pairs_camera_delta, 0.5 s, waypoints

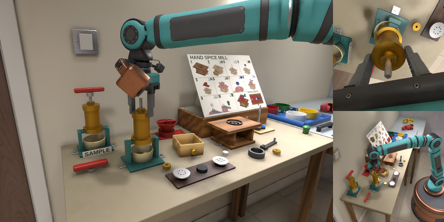R -80 2 616, -1 96 27, 88 14 -46, 59. Camera 344, 1 -96 -27

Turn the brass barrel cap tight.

position x=+0 y=+0 z=+0 rotation rx=-0.6 ry=+59.5 rz=+16.4 grip=-10
